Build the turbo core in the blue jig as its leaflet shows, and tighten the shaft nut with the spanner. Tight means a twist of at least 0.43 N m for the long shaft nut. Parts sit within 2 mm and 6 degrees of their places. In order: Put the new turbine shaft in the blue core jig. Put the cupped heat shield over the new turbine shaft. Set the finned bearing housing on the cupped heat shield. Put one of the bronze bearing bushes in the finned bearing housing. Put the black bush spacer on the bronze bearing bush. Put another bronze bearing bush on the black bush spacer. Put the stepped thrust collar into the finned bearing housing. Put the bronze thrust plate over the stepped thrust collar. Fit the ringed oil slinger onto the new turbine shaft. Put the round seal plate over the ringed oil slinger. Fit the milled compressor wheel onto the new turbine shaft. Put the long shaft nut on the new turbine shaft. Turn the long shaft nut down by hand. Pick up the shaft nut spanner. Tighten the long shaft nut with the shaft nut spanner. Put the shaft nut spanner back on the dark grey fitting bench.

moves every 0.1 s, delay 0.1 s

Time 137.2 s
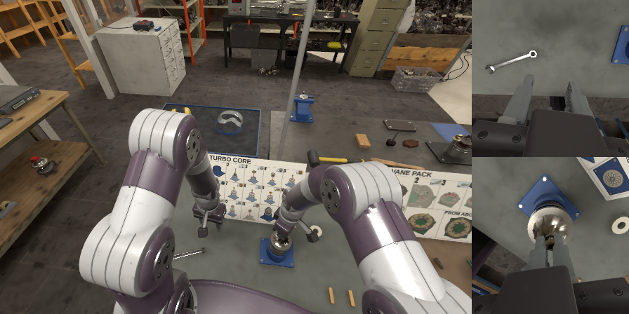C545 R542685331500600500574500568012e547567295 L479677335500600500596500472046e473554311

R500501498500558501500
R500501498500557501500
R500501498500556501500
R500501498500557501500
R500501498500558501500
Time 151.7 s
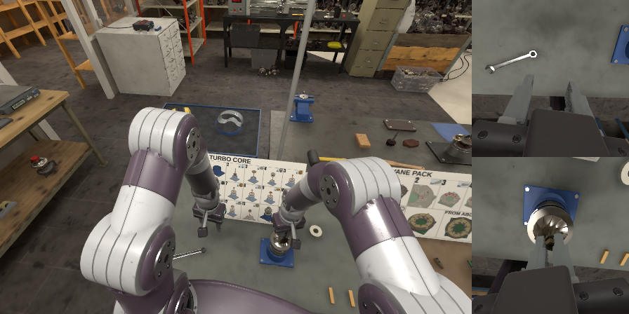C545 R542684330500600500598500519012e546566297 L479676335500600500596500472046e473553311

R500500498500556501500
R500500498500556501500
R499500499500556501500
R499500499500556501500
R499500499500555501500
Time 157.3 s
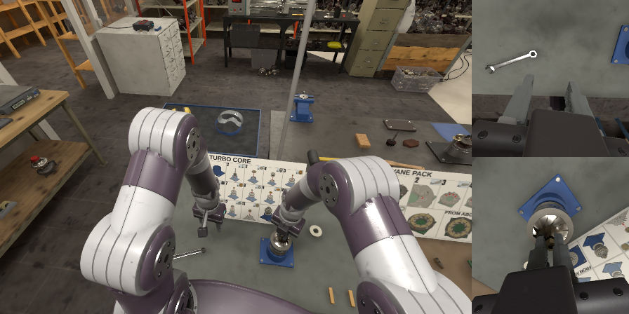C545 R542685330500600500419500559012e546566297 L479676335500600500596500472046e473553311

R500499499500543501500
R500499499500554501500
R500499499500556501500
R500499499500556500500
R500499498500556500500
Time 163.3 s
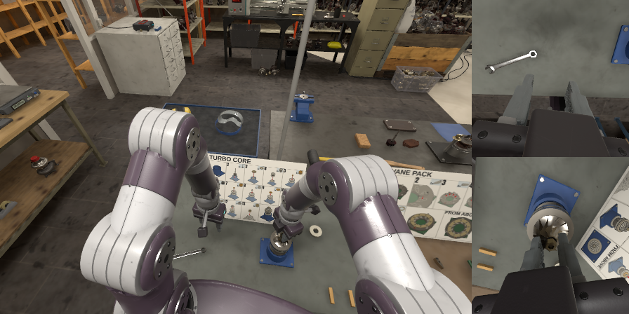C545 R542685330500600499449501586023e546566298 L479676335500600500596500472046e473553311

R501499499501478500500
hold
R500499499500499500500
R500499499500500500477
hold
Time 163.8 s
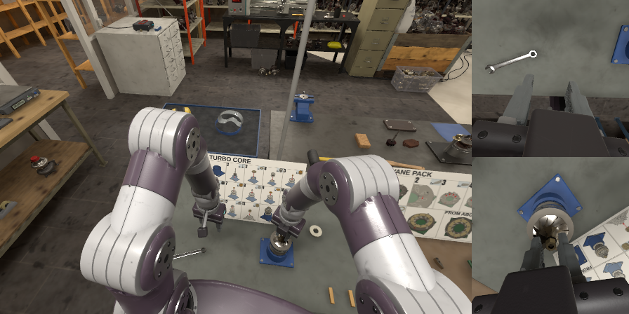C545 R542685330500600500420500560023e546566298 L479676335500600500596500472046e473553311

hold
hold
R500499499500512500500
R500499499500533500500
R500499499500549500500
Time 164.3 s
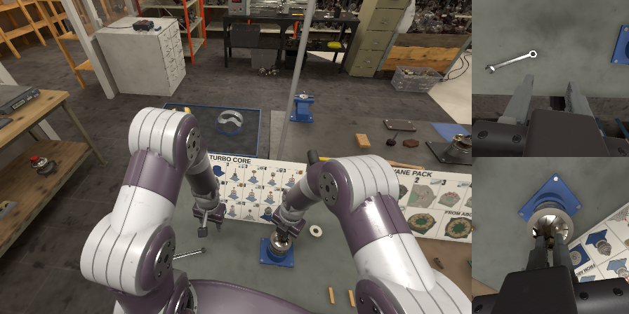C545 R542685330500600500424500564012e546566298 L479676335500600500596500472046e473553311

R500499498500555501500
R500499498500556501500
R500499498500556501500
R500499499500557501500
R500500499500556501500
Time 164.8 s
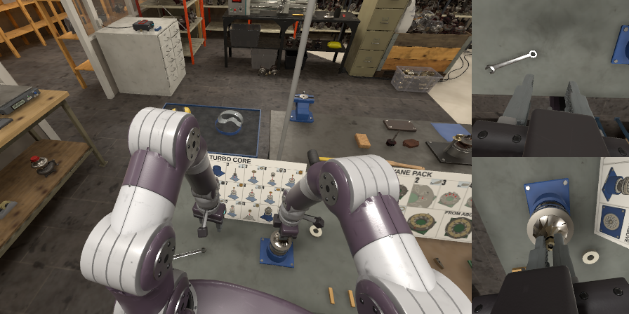C546 R542685330500600500518500598012e546566298 L479676335500600500596500472046e473553310

R500500499500555501500
R500500499500556501500
R500500498500556501500
R500500498500556501500
R500500498500556501500
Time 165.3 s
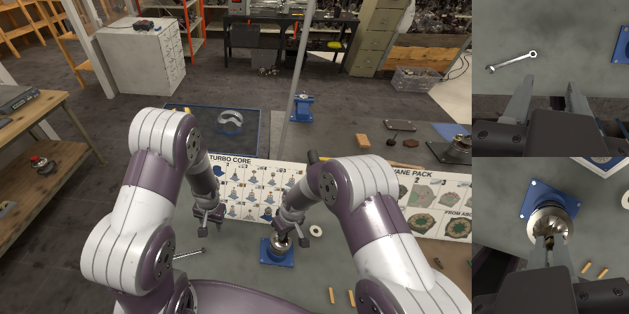C546 R542685330500600500593500537012e546566298 L479676335500600500596500472046e473553311

R500500499500556501500
R499500499500556501500
R499500499500555501500
R500500499500555501500
R500500499501556501500
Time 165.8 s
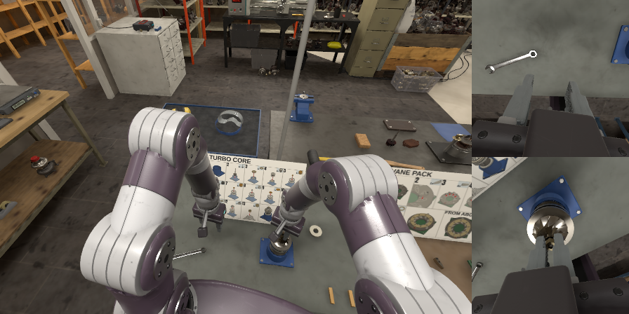C545 R542685330501600500581499442012e546566298 L479676335500600500596500472046e473553311

R500500498501556501500
R499500498501555501500
R500500499500556501500
R500500499500556501500
R500500499500556501500
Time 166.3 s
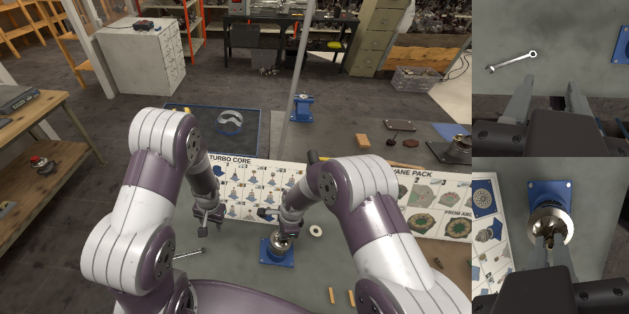C545 R542685330500600500494500400012e546566298 L479676335500600500596500472046e473553311

R499500499501555501500
R499500499501555501500
R499499499500556500500
R500499499500544500500
R500499499500523500500
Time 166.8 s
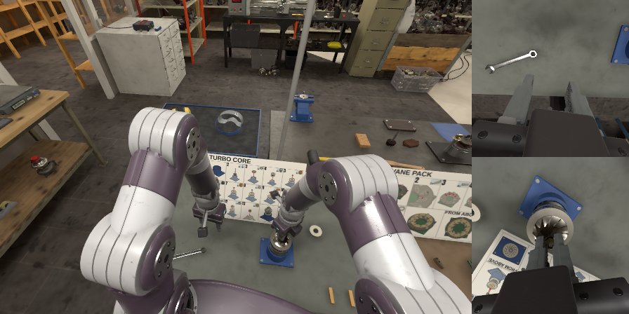C545 R542685330501600500413500451012e546566298 L479676335500600500596500472046e473553311

hold
hold
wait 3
R501499499
hold
hold
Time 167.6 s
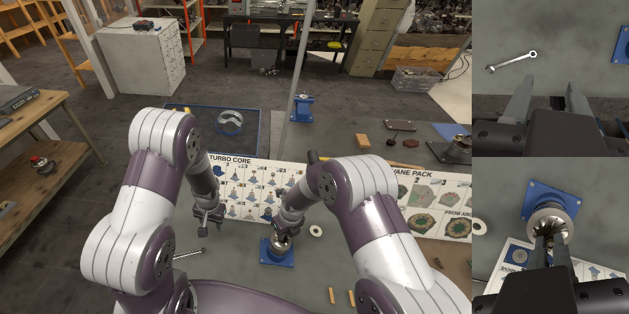C546 R542685330500600500408500461012e546566298 L479676335500600500596500472046e473553310

hold
R500499498500500500511
hold
hold
hold
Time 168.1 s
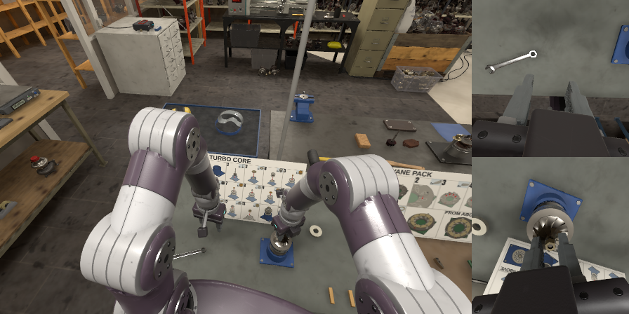C545 R542685330500600500408500461023e546566298 L479676335500600500596500472046e473553311

R500500499500488500500
R500500499500466500500
R501499499501450500500
R501499499501445500500
R500499499500444499500
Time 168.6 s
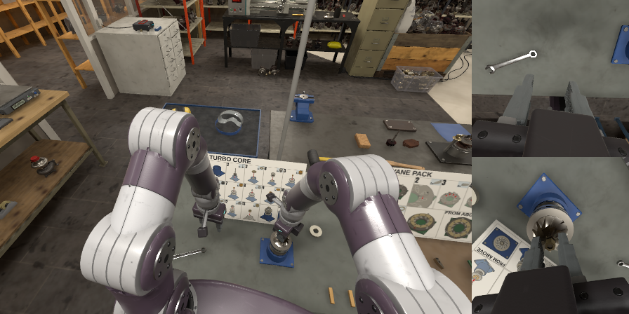C546 R542685330500600500439500421023e546566298 L479676335500600500596500472046e473553310

R500499499500444499500
R500499499500444500500
R500499499500444500500
R500500499500445499500
R500500499500444499500
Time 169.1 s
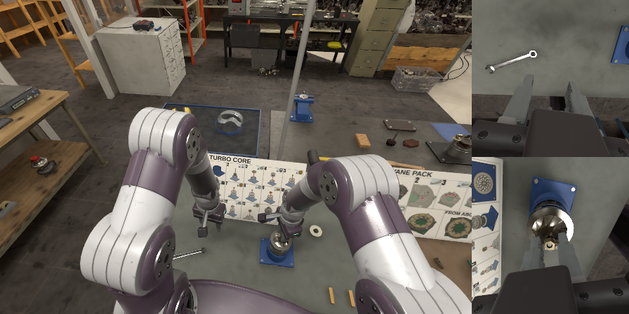C545 R542685330500600500525500403023e546566298 L479676335500600500596500472046e473553311

R500499499500444500500
R501499499500444500500
R501499499500445500500
R500499499500444499500
R500499499500444499500
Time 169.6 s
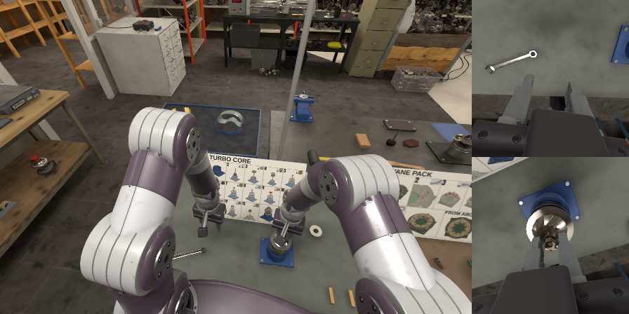C545 R542685330500600500598500479023e546566298 L479676335500600500596500472046e473553311

R500499499500444499500
R500500499500444500500
R500500499500444500500
R501499499500445500500
R501499498500444499500
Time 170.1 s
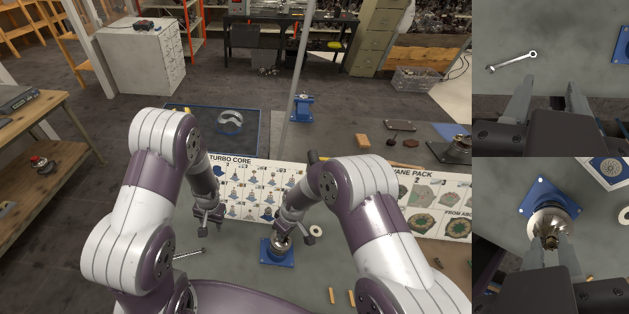C545 R542685330500600500577500564023e546566298 L479676335500600500596500472046e473553311

R500499498501444499500
R500499498501444500500
R500499499500444500500
R500499499500445499500
R500500499500444499500
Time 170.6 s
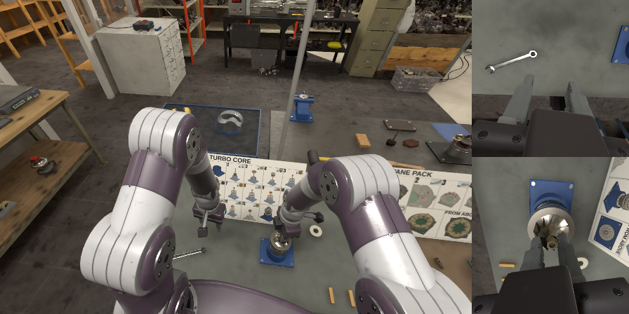C545 R542685330500600500488500599023e547566298 L479676335500600500596500472046e473553311

R500500499500444500500
R500499499500456500500
R500499499501478500500
R500499499501494500500
hold
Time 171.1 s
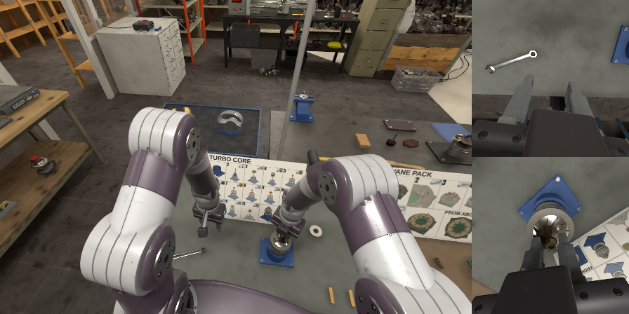C545 R542685330500600500420500560023e546566298 L479676335500600500596500472046e473553311

R501499499500500500497
hold
R500499499500500500497
hold
R500499499500500500497
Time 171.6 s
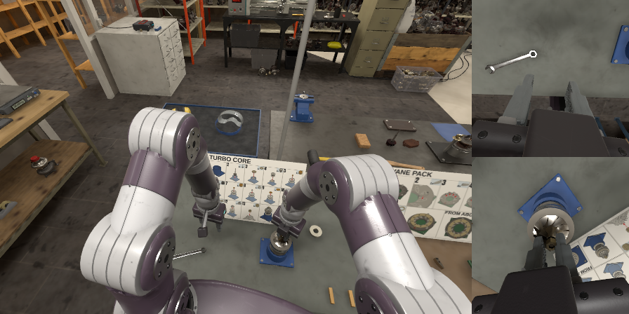C545 R542685330500600500420500560017e546566298 L479676335500600500596500472046e473553311

hold
R500500499500500500497
hold
hold
hold
R501500498500513500500
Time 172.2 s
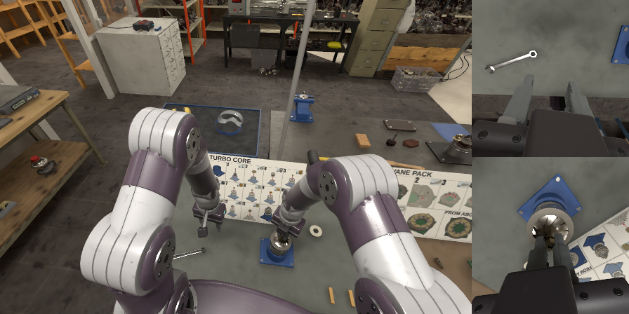C545 R542685330500600500420500559013e546566298 L479676335500600500596500472046e473553311

R501500498500534500500
R501500498500550500500
R500500499500556501500
R500500499500558501500
R500500499500558500500
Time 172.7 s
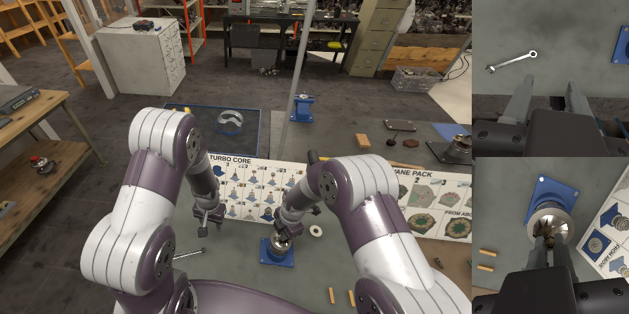C545 R542685330500600500469500595013e546566298 L479676335500600500596500472046e473553311

R500500498500558500500
R500500498500558501500
R501500499500557501500
R501500499500557501500
R500500499500557500500
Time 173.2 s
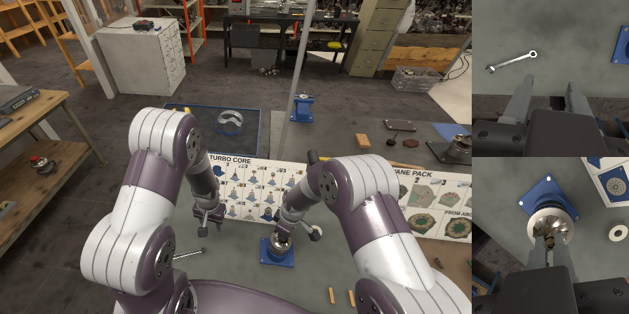C545 R542685330500600500566500575013e546566298 L479676335500600500596500472046e473553311

R500500498500557500500
R500500498500557501500
R501500498500557501500
R501500499500557501500
R500500499500558501500
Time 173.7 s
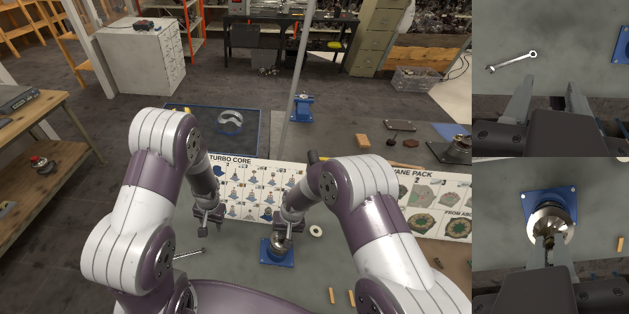C546 R542685330500600500599500483013e546566298 L479676335500600500596500472046e473553311

R500500499500557501500
R500500499500556501500
R500500499500556501500
R500500498500557501500
R500500498500557501500
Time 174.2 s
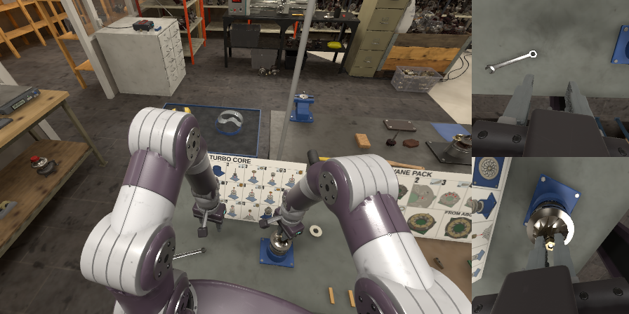C545 R542685330500600500536500407013e546566298 L479676335500600500596500472046e473553311

R500500498500558500500
R500500499500558500500
R500500499500557501500
R500500499500544501500
R500499499500523500500
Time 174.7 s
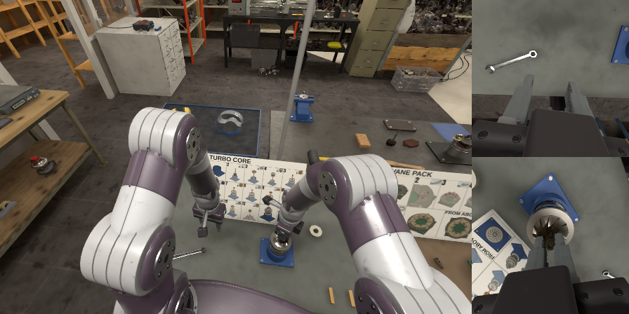C545 R542685330500600500439500421015e546566298 L479676335500600500596500472046e473553311

hold
R500499499501501500508
hold
R501499499500500500500
hold
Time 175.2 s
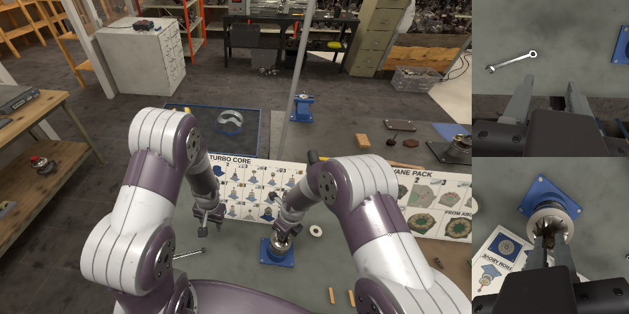C546 R542686330500600500424500435014e546566298 L479676335500600500596500472046e473553310

R500499499
hold
hold
hold
R500499498500500500516
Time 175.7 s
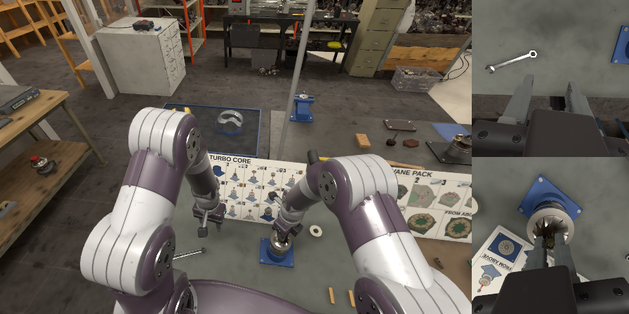C546 R542686330500600500424500435014e546566298 L479676335500600500596500472046e473553310

hold
hold
hold
R501496499
R501489499
R500483499
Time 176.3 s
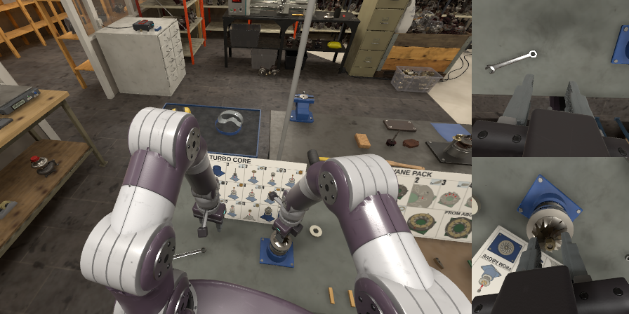C545 R542685330500600500424500435030e546566298 L479676335500600500596500472046e473553311

R500481499
R500485498
R500492499
hold
hold
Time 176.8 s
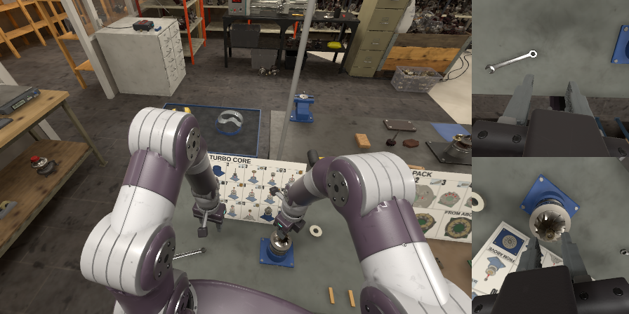C545 R542678330500600500424500435030e547561294 L479676335500600500596500472046e473553311

hold
R509493494500491500500 L495502509500488500500
R520487489500480500500 L489504520500475500500
R533487483500469500500 L484507527500466500500
R544492479500462499500 L482509530501462500500
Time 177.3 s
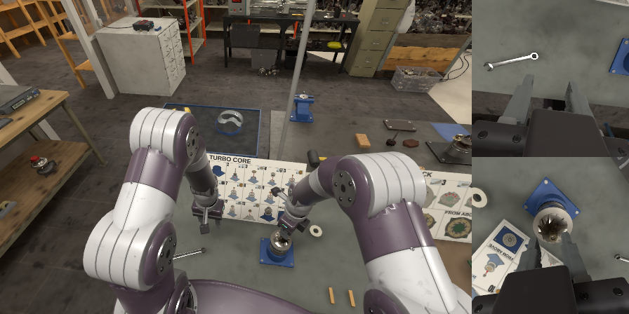C545 R546676329500600500433500426030e549558292 L477677339500600500599500488046e472555314

R549496476500459499500 L480511531501460500500
R550498475500458499500 L478512530501459500500
R550499474500458499500 L476514527500459500500
R550500474499458498500 L474516524500459500500
R551501475499458498500 L472519518501459501500
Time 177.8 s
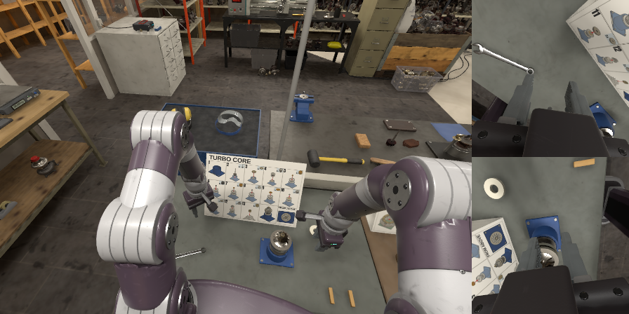C546 R570673317499600501498501400030e563554285 L466684355500600499583500556046e465563324

R551502475499457498500 L471522512501458501500
R550503474499458498500 L472524500501459500500
R550503474499458498500 L474525489501459500500
R550502474499458499500 L478524479501459501500
R549502475499459499500 L482523470500460501500
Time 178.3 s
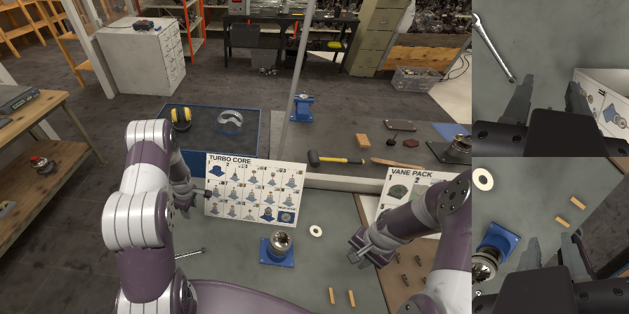C546 R595675305499600501567501426030e578554278 L452696359501600499524500597046e455573331

R542502479499466498500 L486521463501470500500
R532502483499474498500 L488522458501481500500
R518501490500485498500 L491522454500491501500
R506500496500494499500 L493522454
L495521460
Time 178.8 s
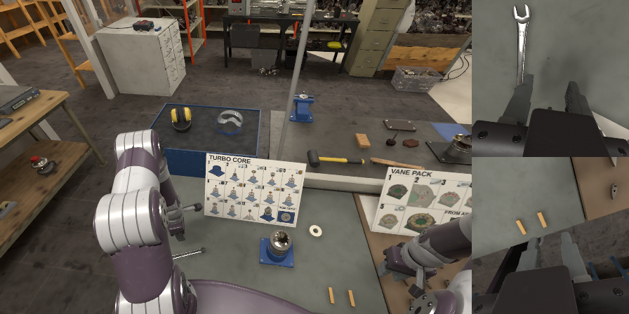C545 R613676296499600501596501471030e588557274 L445708340500600500478500597046e447581331

L497518471500500500500
L499510485
L500503494
R500500498
hold
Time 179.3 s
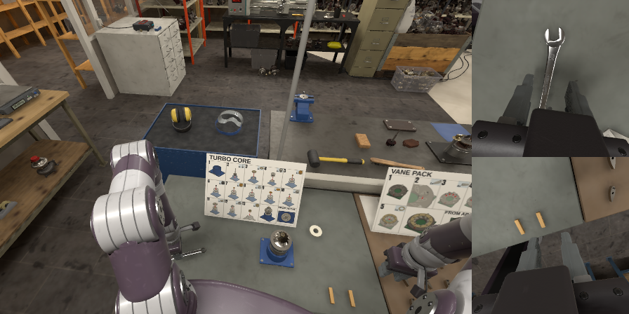C545 R614676296500600500596500472030e589557274 L444715328500600500477500597046e443587331

L500500499
L503508499500499500500
L505516499
L504519499501499500500
L502519499
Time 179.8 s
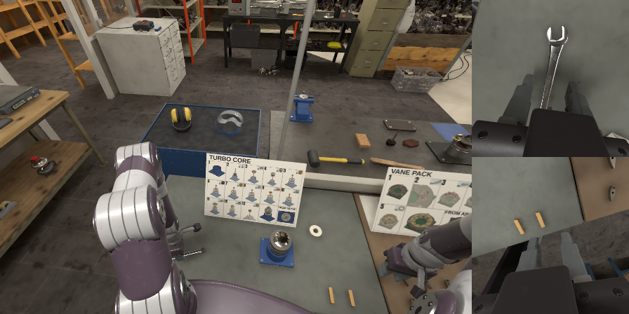C545 R614676296500600500596500472030e589557274 L445718328500600499476500597046e444591332

L500515499
L500511499500500500500
L500506499
L500503499
L500501499
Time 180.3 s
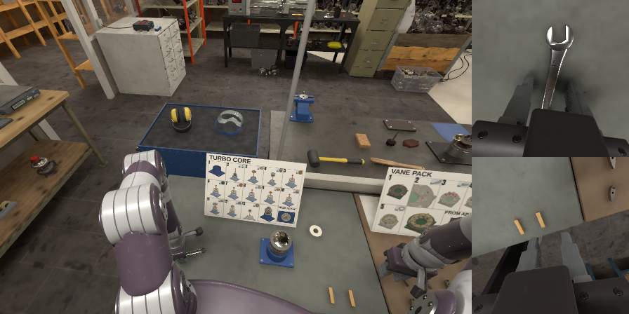C545 R614676296500600500596500472030e589557274 L446726328500600500476500597046e444598334

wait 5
L500500499
hold
hold
hold
L500499499500500500460
L500499499500500500460
R500499499 L500499499500500500460
L500500499500500500485
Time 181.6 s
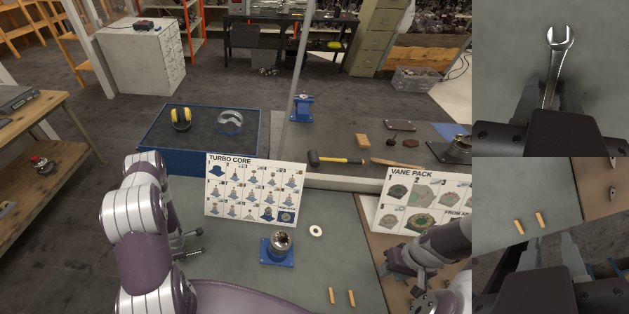C545 R614676296500600500596500472030e589557274 L446726328500600500476500597015e444599334

hold
hold
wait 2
L504488499
L509476500
L521467503
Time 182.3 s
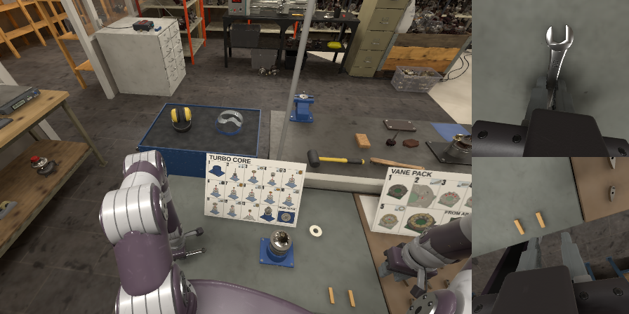C545 R614676296500600500596500472030e589557274 L447725328500600500476500597013e445597334

L532463503
L539461503
L542462502500500499500
L543464501
L544464499
